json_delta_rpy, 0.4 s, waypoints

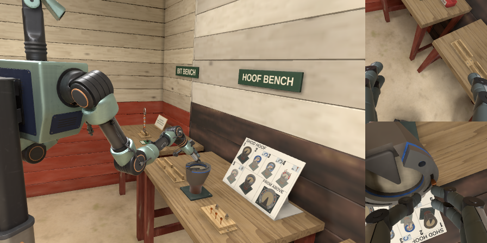R 692 -322 185, 65 -29 -71, 64 71 29, 14, tips 0 -16 145, 12 15 146, -12 15 146. L 543 237 280, 67 -1 -74, 27 -93 25, 126, tips 0 75 145, 12 -74 147, -12 -74 147. Base. Camera -456 -837 675, 86 46 -22, 48 -87 4

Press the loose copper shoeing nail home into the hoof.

{"right": {"position": {"x": -2.0, "y": -1.0, "z": -18.1}, "rotation": {"roll": 0.1, "pitch": 1.5, "yaw": -0.2}, "thumb": {"thumb_x": 0.0, "thumb_y": 0.3, "thumb_z": 0.0}, "index": {"index_x": 0.0, "index_y": -0.7, "index_z": 1.1}, "middle": {"middle_x": 0.0, "middle_y": -0.6, "middle_z": 0.2}}, "left": {"position": {"x": 2.4, "y": -1.5, "z": -1.1}, "rotation": {"roll": 0.1, "pitch": 0.2, "yaw": 0.0}, "thumb": {"thumb_x": 0.0, "thumb_y": -0.4, "thumb_z": 0.5}, "index": {"index_x": 0.0, "index_y": 0.8, "index_z": -0.1}, "middle": {"middle_x": 0.0, "middle_y": 0.7, "middle_z": 0.1}}, "base": {"forward": 0.2, "left": 0.7, "turn_left": 0.0}}
